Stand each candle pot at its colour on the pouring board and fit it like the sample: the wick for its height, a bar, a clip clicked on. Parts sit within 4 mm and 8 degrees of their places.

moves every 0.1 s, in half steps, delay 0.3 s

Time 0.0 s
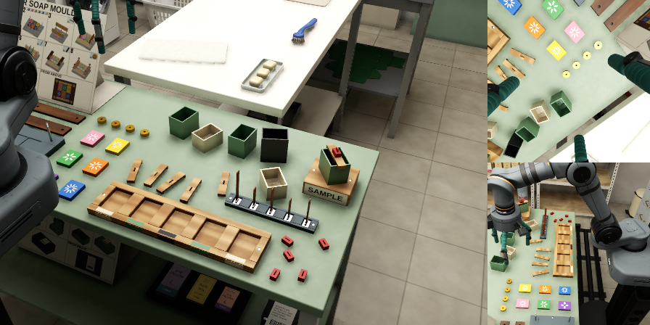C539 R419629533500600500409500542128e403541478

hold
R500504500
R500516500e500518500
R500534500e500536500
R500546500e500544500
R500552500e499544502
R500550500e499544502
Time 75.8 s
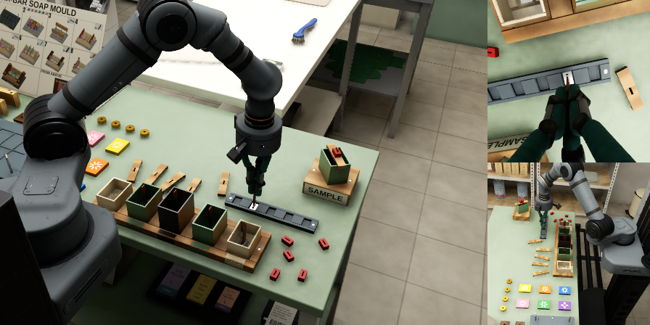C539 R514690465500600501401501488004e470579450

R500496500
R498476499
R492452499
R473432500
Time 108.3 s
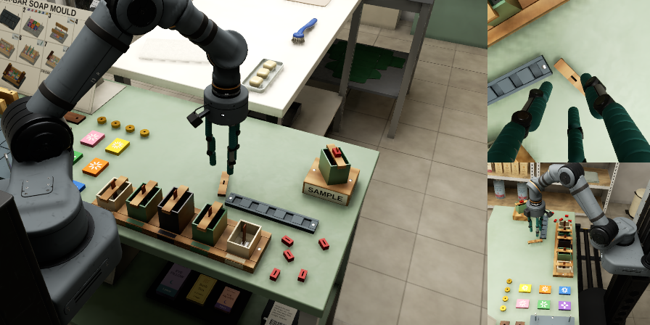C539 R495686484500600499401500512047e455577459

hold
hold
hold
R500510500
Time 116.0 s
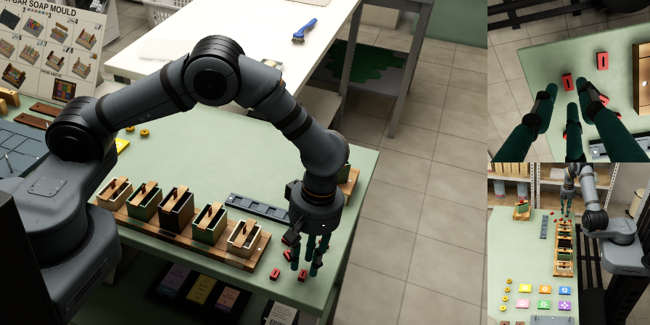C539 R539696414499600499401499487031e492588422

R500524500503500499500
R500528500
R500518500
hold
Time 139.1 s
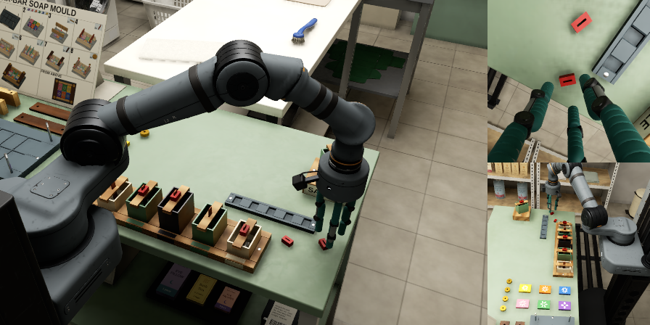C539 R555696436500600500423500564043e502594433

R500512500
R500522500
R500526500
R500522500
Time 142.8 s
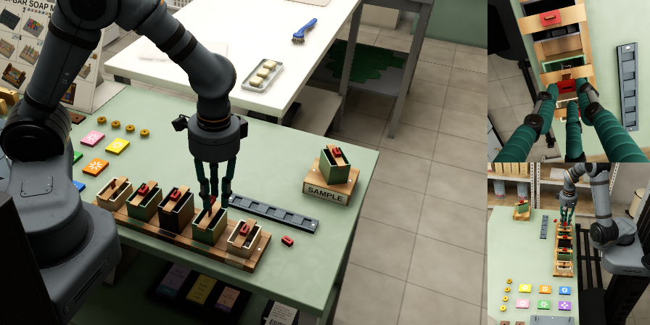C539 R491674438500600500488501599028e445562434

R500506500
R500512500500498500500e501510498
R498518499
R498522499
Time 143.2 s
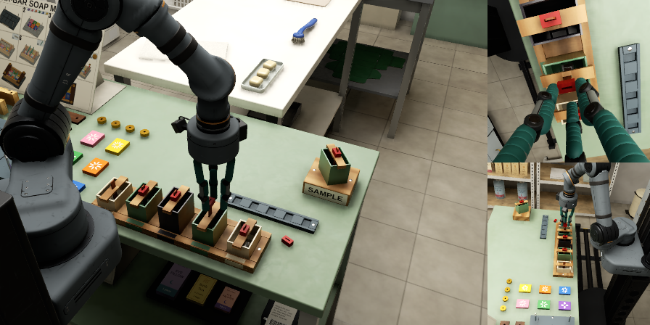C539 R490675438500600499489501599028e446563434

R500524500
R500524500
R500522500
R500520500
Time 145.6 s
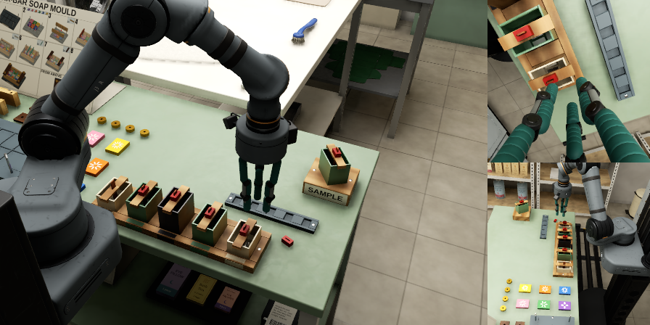C539 R516674436499600499510501600031e463569435

R543580497501510496500
R521568500501506496500
R508550501
R503526499
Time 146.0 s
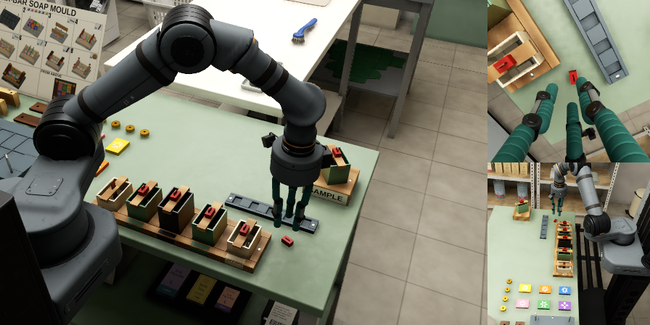C539 R531687435498600500523501597031e481580434

hold
Re494506500
hold
hold
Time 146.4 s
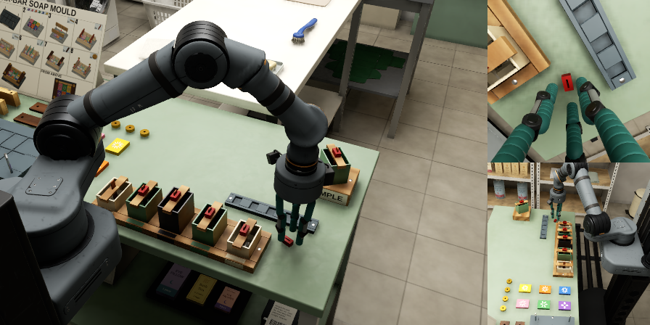C539 R533696435500600500524500597031e486587434

R499512502
R497524501
R499526502498500499500
R499522502
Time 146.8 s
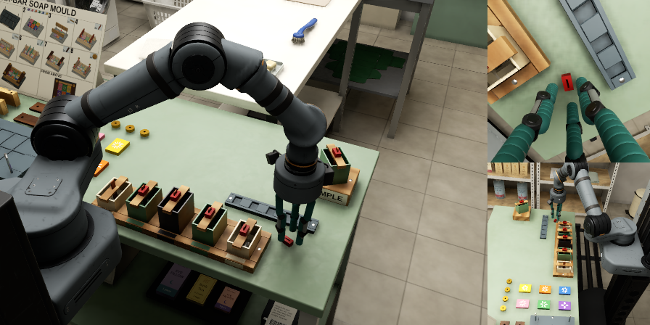C539 R533697435500600500524500597031e486588434

R500514500500500500500
hold
hold
R500498500500500500469
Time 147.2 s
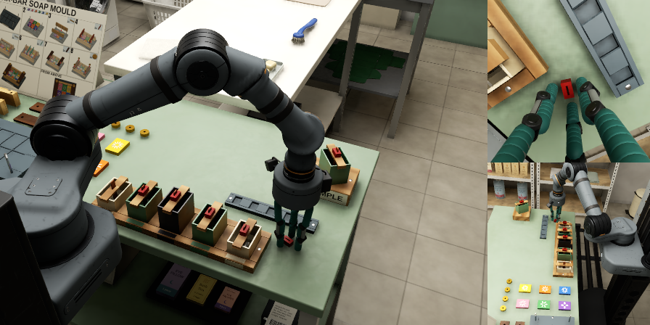C539 R533702435500600499524501597031e487591434

hold
hold
hold
hold
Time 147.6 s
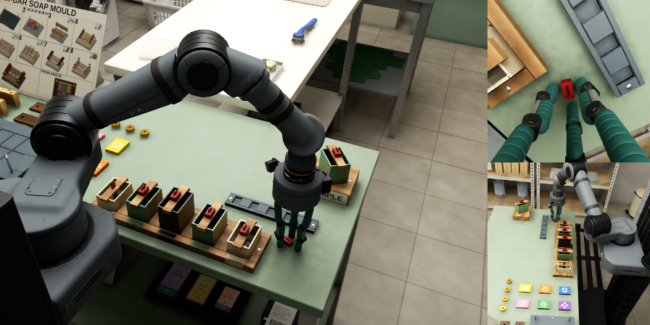C539 R533701435500600500524500597030e487591434

hold
hold
hold
R500496500
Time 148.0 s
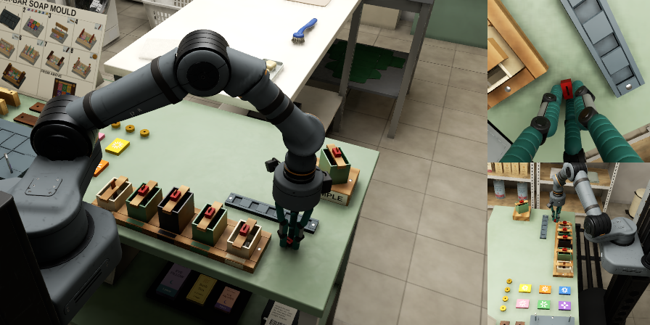C539 R533701435500600500524500597017e487591434

R497476501
R492450504500496500500
R475426507500486500500
R456416513499476502500
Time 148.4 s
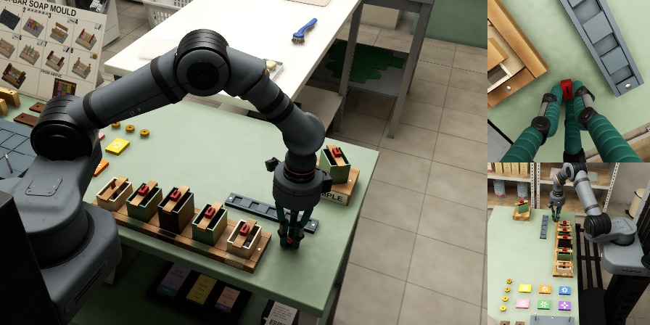C539 R533699435500600500525500597017e486589434

R439424518499470502500
R433440520499464502500
R430456521499462502500
R430468521499462504500
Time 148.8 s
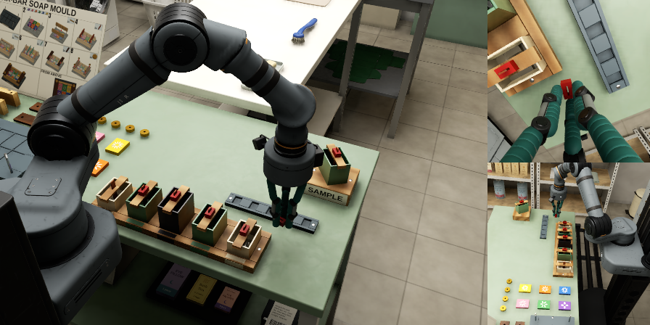C539 R524683438501600500509500600017e474577435

R428474521499462504500
R428478521499462502500
R427482523499462502500
R427484523499462502500
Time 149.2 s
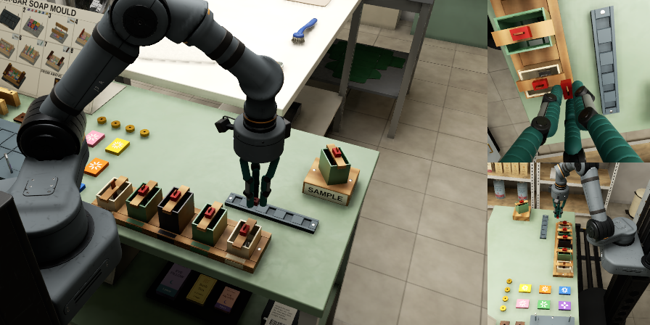C539 R511675442501600500483500599017e463570437

R430488522499462502500
R430490521499462502500
R430490521499462502500
R430492522499464502500
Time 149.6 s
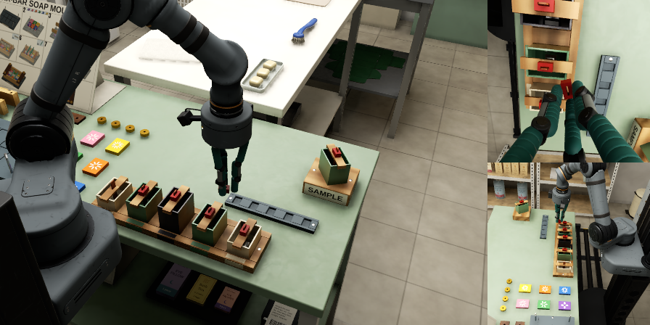C539 R495671447501600500455501589017e449564438

R430494522499464502500
R430496521499462502500
R430496521500462500500
R430496521500462500500
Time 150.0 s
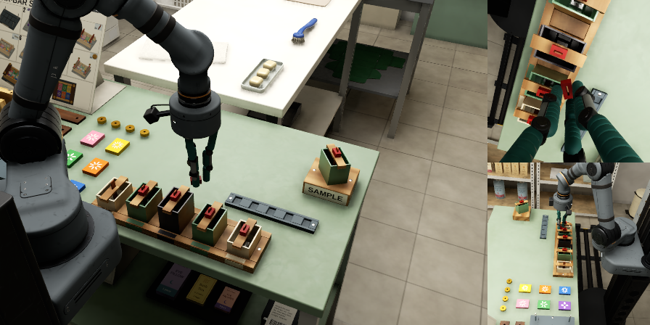C539 R478669452501600500429501571017e433559438

R430498521499462502500
R430500521499464502500
R429500523499462502500
R430502521499462502500
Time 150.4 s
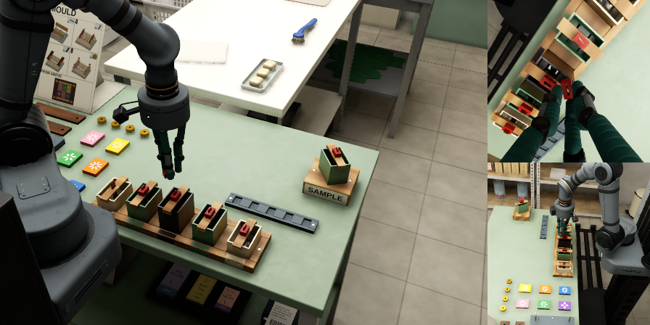C539 R464668457501600500413501550017e423557437

R430504522500462500500
R430508521500464500500
R430516521501464503500
R433526520501464503500
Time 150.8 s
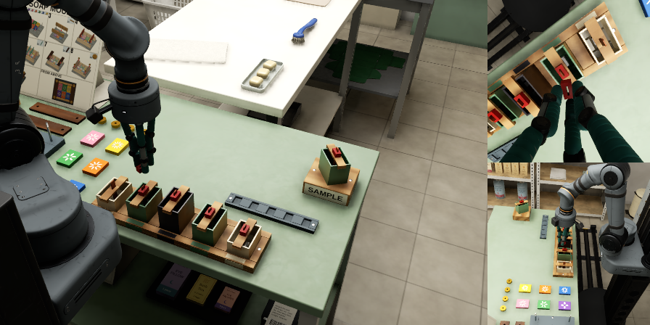C539 R448669461501600499403501522017e413556435

R446538516499472502500e489512515
R462544513500480500500e497520522
R481532506502490501500e502512513
R495516503e506506508
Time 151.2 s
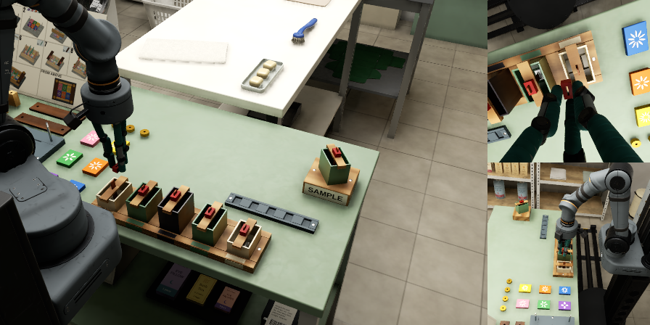C539 R432674466501600499400501493017e406557436

hold
R501502498500500500500
hold
hold
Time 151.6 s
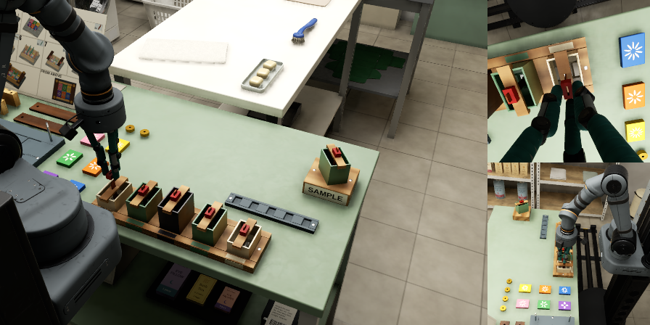C539 R430679467501600500401500489017e407559439

R501506498
R502514494
R501518496
R501520498e506512508
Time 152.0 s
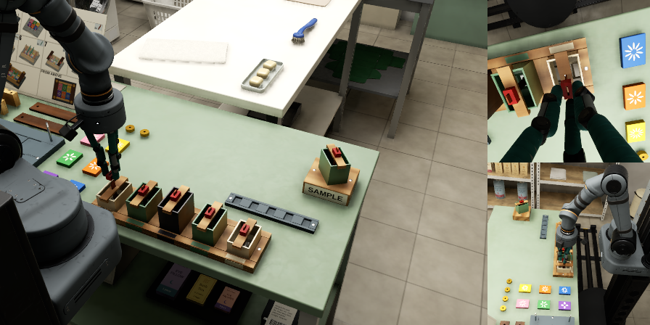C539 R430679467501600500401501489017e407559439

R501524498
R500524500
R500522500
R500520500
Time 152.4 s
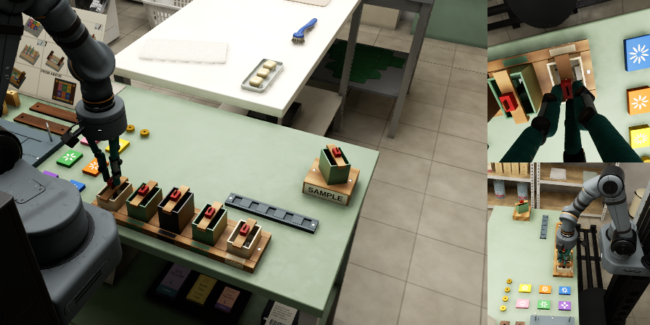C539 R430685466501600500401501489017e409561441

R500514500
hold
hold
R500508500
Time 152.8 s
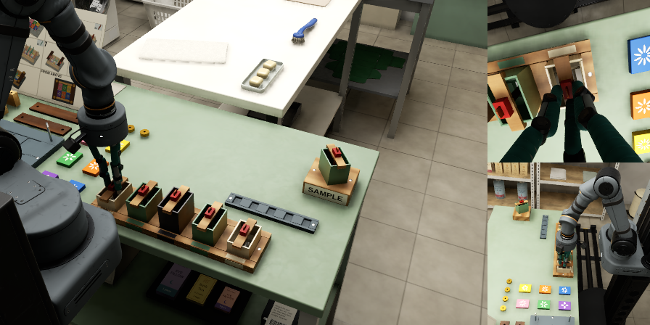C539 R430687466501600500401501489017e411563443

R500502500501498498512
hold
R500502500500500500500
hold
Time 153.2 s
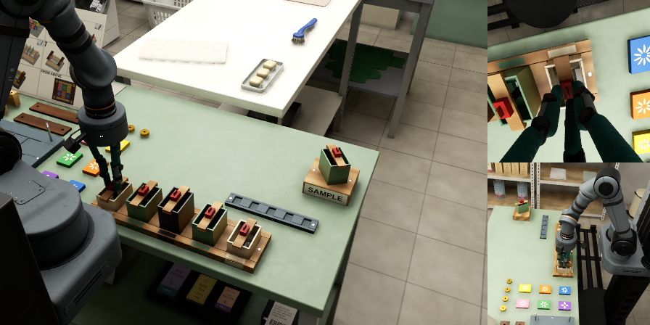C539 R430687466501600500401500489017e411563443

R500494500
R500478500
R500458500
R500432500
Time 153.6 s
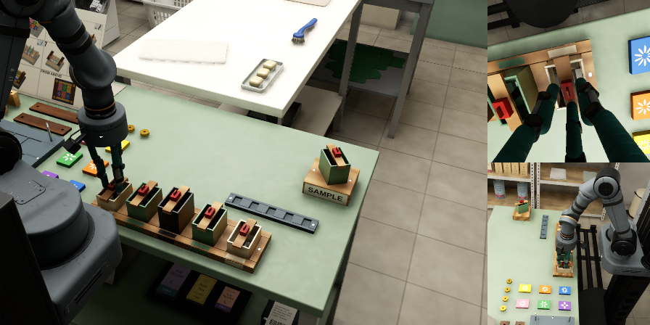C539 R430687466501600500401501488029e411563443

R501414503
R506408514
R514412530499500502531
R521428551
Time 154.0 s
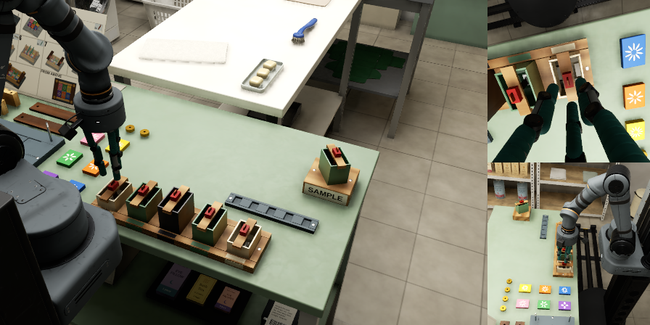C539 R430675466501600500401501488029e406558437

R528446564
R527468559
R521484547
R511496525
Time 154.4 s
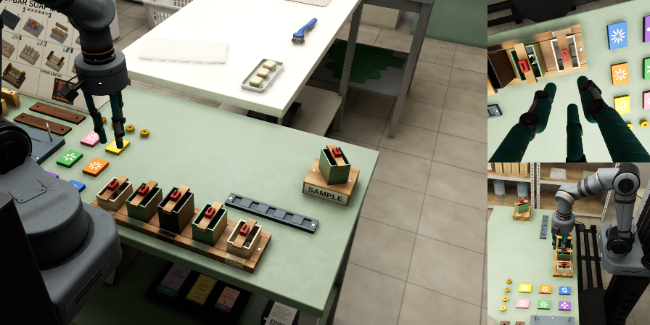C539 R433658474501600500401501488040e402555431

hold
R500500500
hold
hold
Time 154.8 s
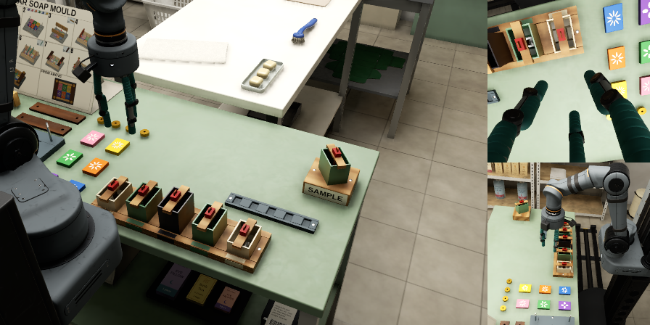C539 R437655482500600499401500488060e406557438

hold
hold
hold
hold
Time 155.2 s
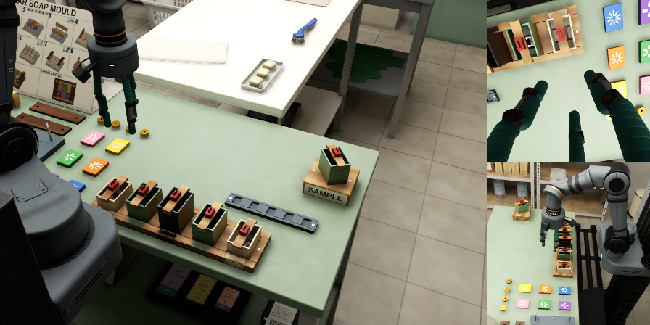C539 R437654482500600500401500488060e406557438

hold
hold
hold
hold
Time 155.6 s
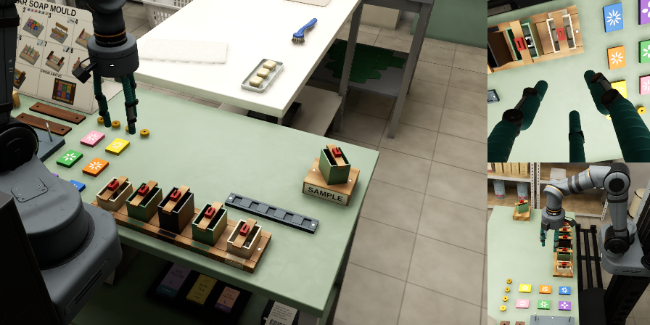C539 R437654482500600500401500488060e406557438

hold
hold
hold
hold
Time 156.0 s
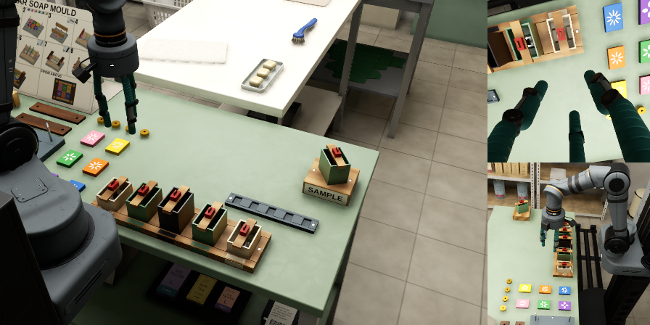C539 R437654482500600500401500488060e406557438

done
